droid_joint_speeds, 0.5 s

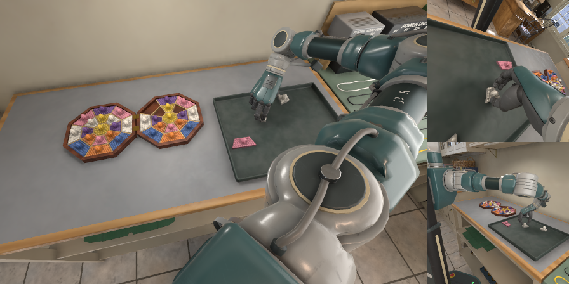R joints 78 98 -98 86 126 -89 -123, 284 -499 835, 1 0 -100, -23 97 0, 24, tips 15 28 125, 24 65 126, 6 68 126, -10 40 66, -22 39 60. Torso joints 636. Base. Head -46 57. Camera 99 -56 1344, 37 -39 -84, -72 -69 0

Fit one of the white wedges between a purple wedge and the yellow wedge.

[-0.01, -0.01, -0.01, -0.01, 0.00, 0.02, -0.01, 0.94, 0.000, 0.009, -0.001, 0.000, -0.012, 0.000, 0.000, -0.016, 0.000, 0.000, 0.000, 0.000, 0.000, 0.000, 0.000, 0.000, 0.000, 0.000, 0.000, 0.00, 0.00]
